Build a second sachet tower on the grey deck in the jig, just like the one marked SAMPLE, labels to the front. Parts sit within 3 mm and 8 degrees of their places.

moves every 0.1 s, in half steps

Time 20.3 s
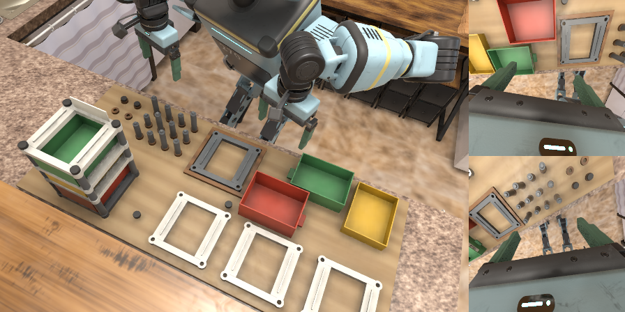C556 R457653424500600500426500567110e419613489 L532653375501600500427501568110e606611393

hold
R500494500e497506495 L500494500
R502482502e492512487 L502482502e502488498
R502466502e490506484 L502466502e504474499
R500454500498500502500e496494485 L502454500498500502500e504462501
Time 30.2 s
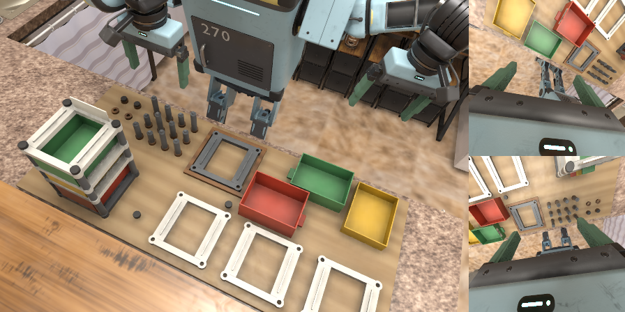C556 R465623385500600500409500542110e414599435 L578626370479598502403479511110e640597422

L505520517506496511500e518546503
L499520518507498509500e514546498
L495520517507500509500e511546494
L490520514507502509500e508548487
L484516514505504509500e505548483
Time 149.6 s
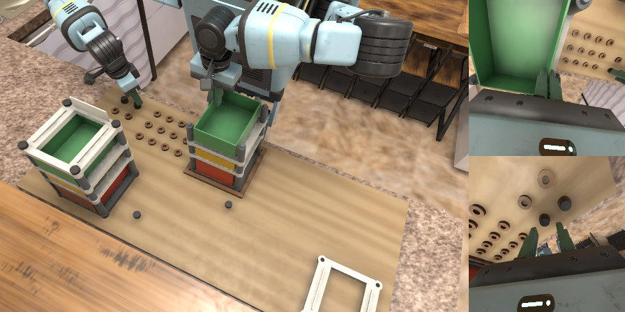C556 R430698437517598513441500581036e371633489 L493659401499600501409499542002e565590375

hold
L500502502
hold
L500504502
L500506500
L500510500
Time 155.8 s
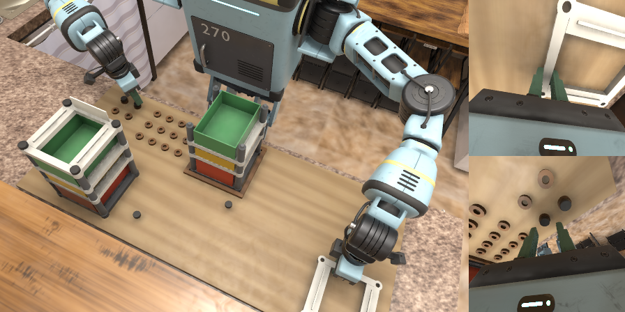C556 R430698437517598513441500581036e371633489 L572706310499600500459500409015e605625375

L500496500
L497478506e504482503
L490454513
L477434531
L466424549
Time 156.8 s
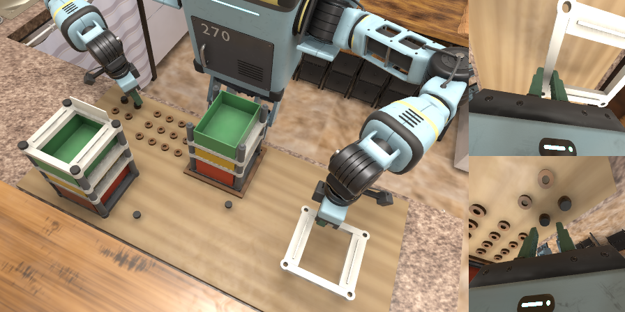C556 R430698437517598513441500581036e371633489 L556675332499600500458500409015e614613382

L450430569e499466508
L450430569
L448428569
L448432570
L448434570
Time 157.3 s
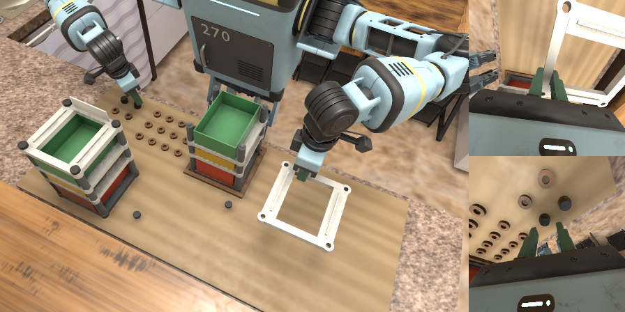C556 R430698437517598513441500581036e371634489 L542657351499600500458500409015e613604383

L448440569e476460498
L451450565e474462500
L463474551e478474498
L476496533e486488498
L490504514
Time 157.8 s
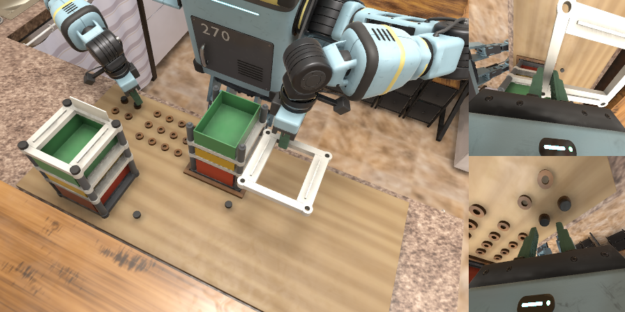C556 R430698437517598513441500581036e371633489 L533649364500600501458501409015e607596383

hold
L500498500500500500500
hold
L498498502
L488492514
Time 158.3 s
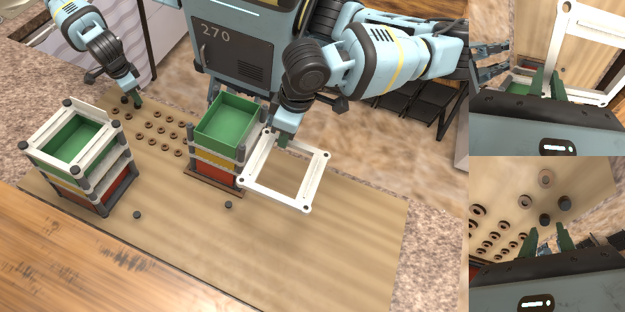C556 R430698437517598513441500581036e371634489 L532649365500600501458501409015e607596383

L477484531
L459484554498500500500
L446490572e458466495
L440494581e448462496
L440496583e444462497
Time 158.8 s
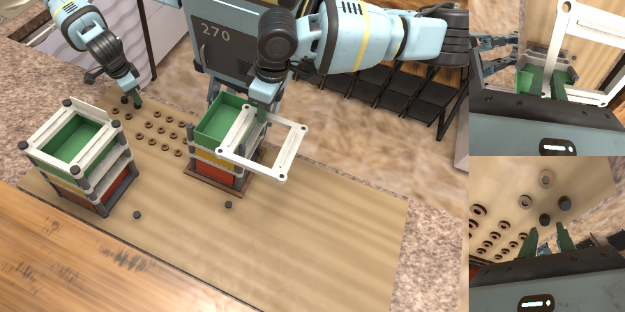C556 R430698437517598513441500581036e371633489 L520646382500600500458501409015e598589382

L440502581e436466496
L440500579e433462501
L443504578e433464503
L448508572e433472503
L461512554e447480503
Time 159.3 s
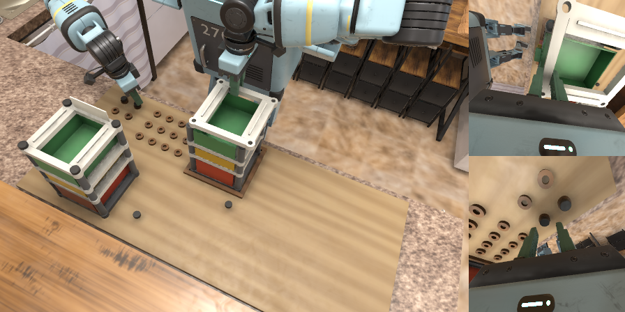C556 R430698437517598513441500581036e371634489 L505647402501600501458501409015e580580382

L476514535
L490510514
L497504504
hold
hold
L500506500500502500500
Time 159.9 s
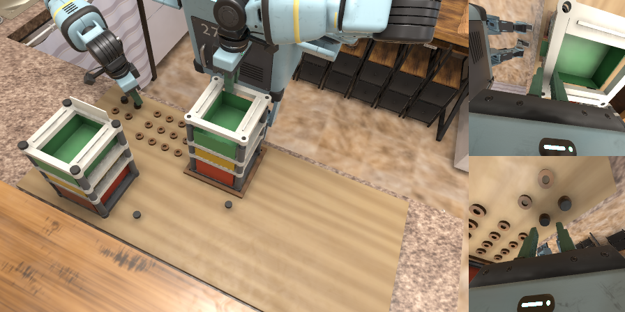C556 R430698437517598513441500581036e371634489 L503649405500600501458501409015e575579382

L500514500
L500514500
L500510500
L500508500
L500510500
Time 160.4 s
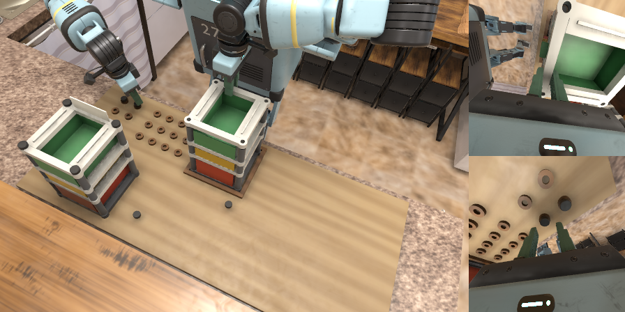C556 R430698437517598513441500581036e371633489 L503652405500600502458502409015e574580381

L500510500
L500508498
L500504498
L500502500
hold
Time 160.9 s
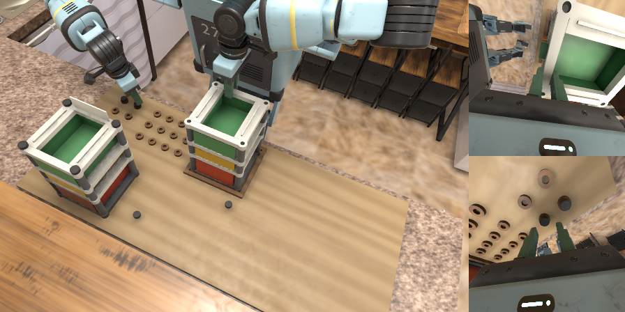C556 R430698437517598513441500581036e371633489 L503654405500600501458501409015e574580381

hold
L500502500500500498515
hold
L500502500
hold
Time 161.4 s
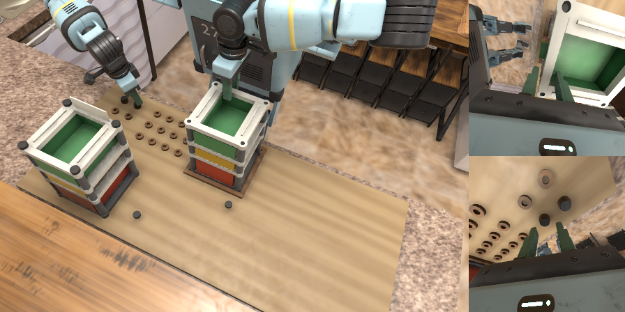C556 R430698437517598513441500581036e371634489 L503654405500600501458501409030e573581381

L500496500
L500476500
L498452500500496500500
L492430497500476498500e508466526
L483422491499458496500
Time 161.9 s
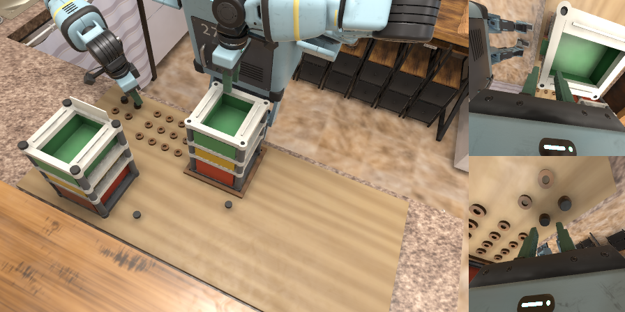C556 R430698437517598513441500581036e371634489 L502645405501600501465502406030e574577383

L462436482499448496500
L442462470499442494506
L425496461499432492500e420482517
L418522458499426492500e406492515
L419536460501422492500e411504510
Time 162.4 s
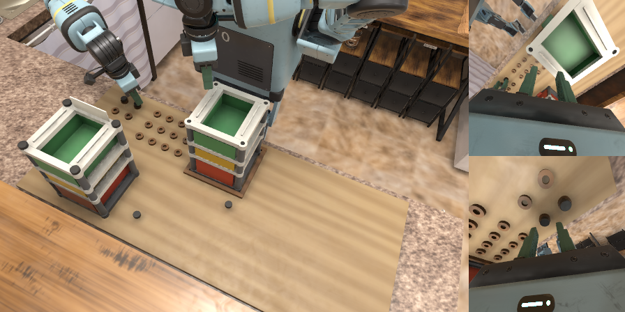C556 R430698437517598513441500581036e371634489 L486638397507600503522502402036e558571389

L425542461501420494500
L432546458503420494500
L436548457505420495500
L439546451505422495500
L443546450505422497500
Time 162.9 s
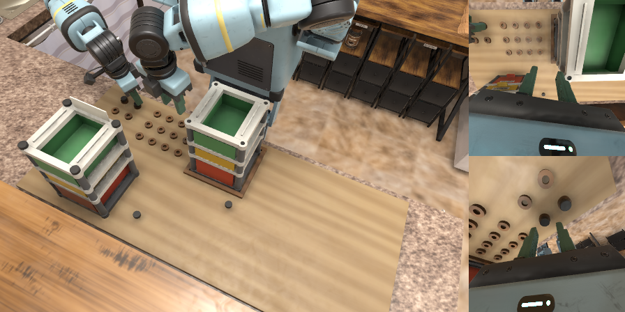C556 R430698437517598513441500581036e371634489 L468650385508599514583501444036e537578389

L450544447506422499500e455540493
L453544442506420499500e462550486
L456544436506420499500e469562477
L460546433508420501500e479568470
L465544429508422503500e486564473
